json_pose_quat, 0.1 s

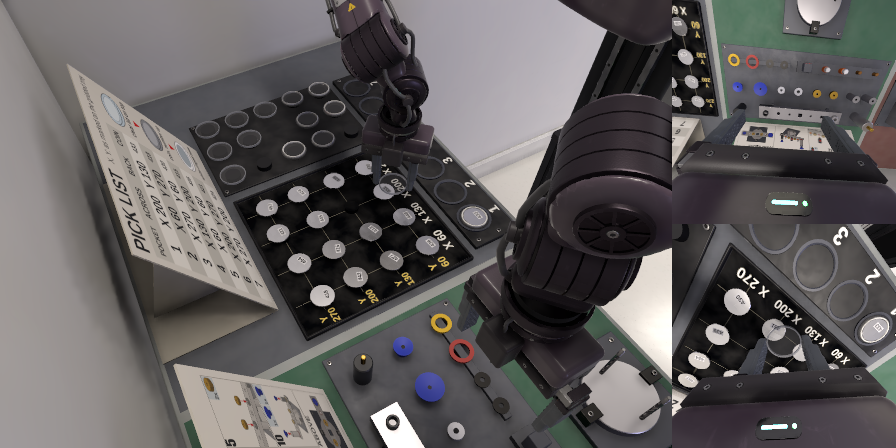R 279 -124 60, 0 0 -100, -70 71 0, 50. L 417 286 236, 0 0 -100, 0 100 0, 110. Base. Camera 658 396 742, -28 -55 -79, -88 47 -2
{"right": {"position": [0.279, -0.124, 0.060], "rotation": [0.001, 0.380, -0.925, 0.000], "gripper": 0.050}, "left": {"position": [0.417, 0.286, 0.236], "rotation": [0.001, 0.000, -1.000, 0.001], "gripper": 0.110}, "base": [0.000, 0.000, 0.000]}

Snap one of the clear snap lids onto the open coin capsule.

{"right": {"position": [0.242, -0.084, 0.061], "rotation": [0.001, 0.381, -0.925, 0.000], "gripper": 0.042}}
